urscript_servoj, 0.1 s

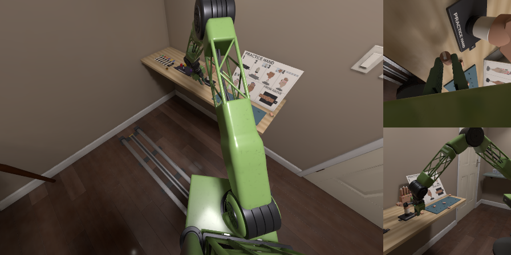R joints -20 53 85 -35 48 2, 962 218 46, 15 -40 -91, 65 -65 39, 20. Torso joints 574. Base. Camera 12 203 725, 57 7 -82, 12 -99 0
servoj([-0.3471, 0.9213, 1.4837, -0.6101, 0.8306, 0.0367])
rq_move(207)
set_torso([0.574])
set_base([0.000, 0.000, 0.0000])

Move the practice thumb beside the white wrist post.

servoj([-0.3304, 0.8826, 1.5821, -0.6896, 0.6140, 0.1058])
rq_move(255)
set_base([0.000, 0.000, 0.0001])
